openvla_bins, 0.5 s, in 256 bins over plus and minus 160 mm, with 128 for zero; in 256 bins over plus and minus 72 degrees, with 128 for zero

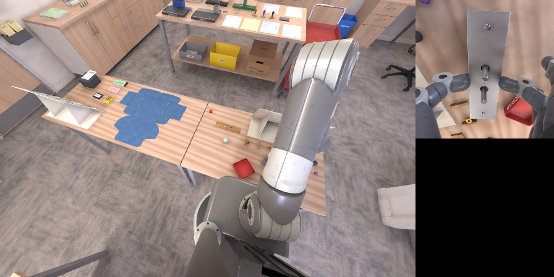R 455 142 841, 0 48 88, -63 68 -38, 40, tips 0 -33 159, 30 95 176, 0 31 161, -30 95 177. Base. Camera 1722, 0 -48 -88

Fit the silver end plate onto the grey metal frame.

128 129 130 128 128 128 66 128 112 136 128 128 128 128 151 140 128 128 128 128 128 128
